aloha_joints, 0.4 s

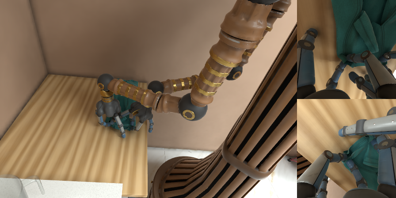R joints -41 5 -15 79 -2 -65 100, 433 229 15, 24 25 -94, 73 -68 0, 2, tips 0 -12 175, 115 0 177, 1 10 173, -116 0 177. L joints -37 3 48 85 -1 -90 74, 536 301 16, -4 -3 -100, -9 -100 4, 1, tips 0 14 174, 120 0 175, 0 -7 172, -115 0 177. Torso joints 625. Camera -21 806 827, 42 -65 -63, -78 -62 12
[-0.648, 0.060, 0.846, 1.489, -0.021, -1.575, 1.286, 0.01, 0.000, 0.014, 0.174, 0.120, 0.000, 0.175, 0.000, -0.007, 0.172, -0.115, 0.000, 0.177, -0.718, 0.095, -0.258, 1.384, -0.034, -1.126, 1.737, 0.01, 0.000, -0.012, 0.175, 0.115, 0.000, 0.177, 0.001, 0.010, 0.173, -0.116, 0.000, 0.177, 0.625]

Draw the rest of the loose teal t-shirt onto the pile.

[-0.649, 0.060, 0.838, 1.529, -0.026, -1.625, 1.294, 0.00, 0.000, 0.009, 0.172, 0.116, 0.000, 0.177, 0.000, -0.002, 0.169, -0.115, 0.000, 0.177, -0.713, 0.083, -0.256, 1.440, -0.036, -1.171, 1.728, 0.00, 0.000, -0.008, 0.173, 0.116, 0.000, 0.177, 0.000, 0.006, 0.170, -0.116, 0.000, 0.177, 0.624]
